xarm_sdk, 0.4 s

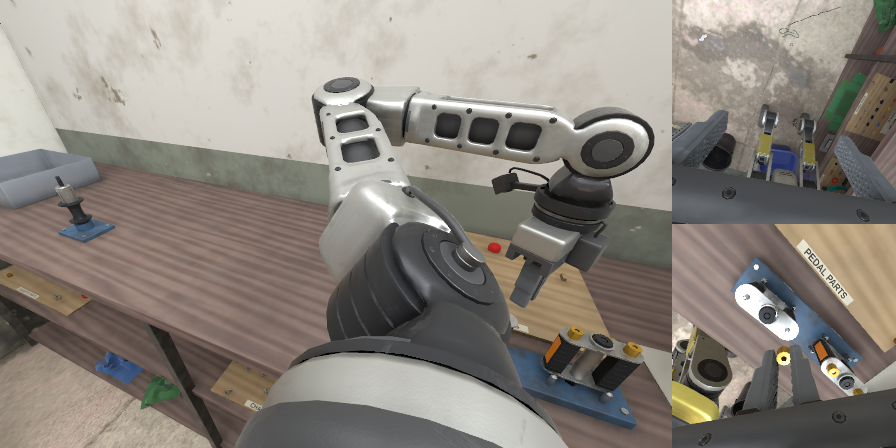R -118 -419 178, 0 1 -100, -65 -76 0, 14. L 451 111 357, 0 0 -100, 0 -100 0, 110. Base. Head -74 32. Camera 64 -86 458, 23 -82 -52, -96 -27 0
right.set_servo_cartesian([-118.0, -419.3, 177.9, -179.8, 0.2, -40.8])
right.set_gripper_position(106)
left.set_servo_cartesian([451.2, 110.9, 357.1, 179.9, -0.1, 0.1])
left.set_gripper_position(850)
base.move(0.0, 0.0, 0.0)
head.move(-74.4, 31.5)

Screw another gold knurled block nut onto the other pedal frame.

right.set_servo_cartesian([-118.5, -419.5, 177.9, -179.7, 0.1, -40.8])
right.set_gripper_position(58)
left.set_servo_cartesian([451.6, 109.8, 357.0, 180.0, 0.0, 0.1])
base.move(0.0, 0.0, 8.3)
head.move(-74.3, 31.5)
